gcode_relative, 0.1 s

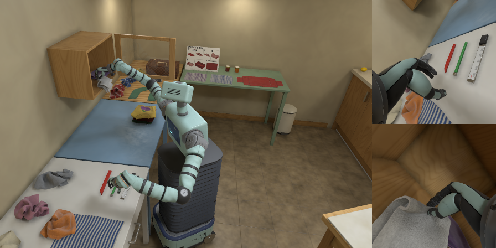R 435 -678 430, 40 -25 -88, 75 -47 47, 2, tips 6 28 105, 18 40 105, 5 45 107. L 542 198 141, 6 -13 -99, -41 90 -15, 42, tips 13 -12 104, 17 -66 105, 4 -67 105. Base. Camera 693 1263 1227, -40 -75 -54, -90 44 5

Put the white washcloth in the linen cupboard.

T1 G91 G1 X7.7 Y-4.1 Z-0.7 A0.0 B0.0 C0.0 S0.0
T2 G91 G1 X0.0 Y0.0 Z0.0 A0.0 B0.0 C0.0 S42.0
